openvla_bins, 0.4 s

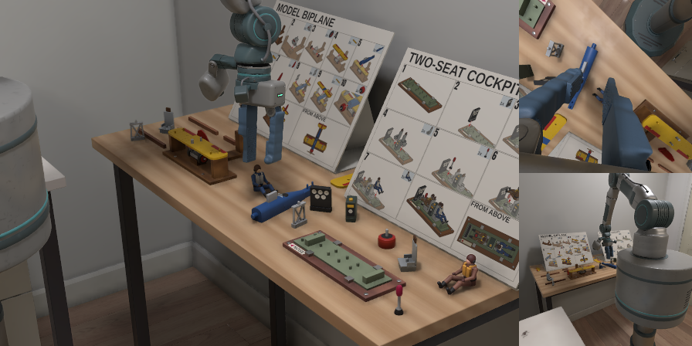R -14 -34 1663, -3 97 26, -82 -17 55, 38. Base. Camera 726, -4 -92 -39

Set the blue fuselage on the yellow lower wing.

144 162 119 139 149 136 107 128 128 128
